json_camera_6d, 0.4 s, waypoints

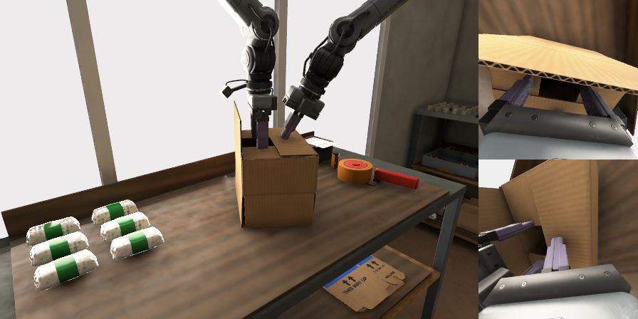R 126 -71 882, -45 82 35, 89 40 22, 0. L 54 -57 870, 3 94 35, -10 -35 93, 94. Base. Camera 1325, -3 -94 -35
{"right": {"position": [0.126, -0.071, 0.882], "rotation": [-0.040, -0.411, 0.911, 0.892, 0.395, 0.218], "gripper": 0.000}, "left": {"position": [0.054, -0.057, 0.870], "rotation": [-0.994, 0.064, -0.083, -0.100, -0.347, 0.933], "gripper": 0.094}, "base": [0.000, 0.000, 0.000]}

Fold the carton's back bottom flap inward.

{"right": {"position": [0.131, -0.067, 0.882], "rotation": [-0.044, -0.410, 0.911, 0.898, 0.383, 0.216], "gripper": 0.000}, "left": {"position": [0.052, -0.108, 0.841], "rotation": [-0.918, 0.200, -0.341, -0.392, -0.343, 0.854], "gripper": 0.056}, "base": [0.000, 0.000, 0.000]}
